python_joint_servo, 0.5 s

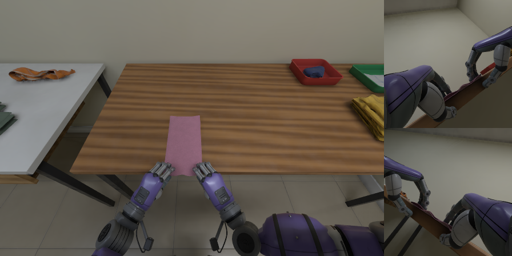R joints 49 45 -95 109 -90 -61 121, 366 -22 -2, 72 42 -56, 48 28 83, 20, tips 15 29 124, 21 64 126, 4 64 125, -13 63 122. L joints -7 11 -7 110 -43 27 45, 367 78 -3, 72 -41 -56, -48 28 -83, 23, tips 15 -27 124, 21 -65 126, 4 -65 125, -13 -64 122. Torso joints 412. Base. Head 0 52. Camera 168 0 506, 62 0 -78, 0 -100 0
right.servo_j([0.855, 0.782, -1.667, 1.911, -1.574, -1.060, 2.119])
right.gripper.move(0.020)
right.move_thumb(0.015, 0.029, 0.124)
right.move_index(0.021, 0.064, 0.126)
right.move_middle(0.004, 0.064, 0.125)
right.move_ring(-0.013, 0.063, 0.122)
left.servo_j([-0.122, 0.184, -0.118, 1.919, -0.747, 0.473, 0.791])
left.gripper.move(0.023)
left.move_thumb(0.015, -0.027, 0.124)
left.move_index(0.021, -0.065, 0.126)
left.move_middle(0.004, -0.065, 0.125)
left.move_ring(-0.013, -0.064, 0.122)
torso.move(0.412)
base.move(0.000, 0.000, 0.000)
head.move(0.000, 0.902)

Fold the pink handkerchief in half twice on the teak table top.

right.servo_j([0.856, 0.785, -1.661, 1.932, -1.561, -1.055, 2.098])
right.gripper.move(0.003)
right.move_thumb(0.015, 0.037, 0.124)
right.move_index(0.021, 0.052, 0.125)
right.move_middle(0.004, 0.054, 0.125)
right.move_ring(-0.013, 0.054, 0.122)
left.servo_j([-0.127, 0.192, -0.128, 1.944, -0.752, 0.451, 0.800])
left.gripper.move(0.006)
left.move_thumb(0.015, -0.035, 0.124)
left.move_index(0.021, -0.054, 0.125)
left.move_middle(0.004, -0.056, 0.125)
left.move_ring(-0.013, -0.054, 0.122)
head.move(-0.002, 0.902)
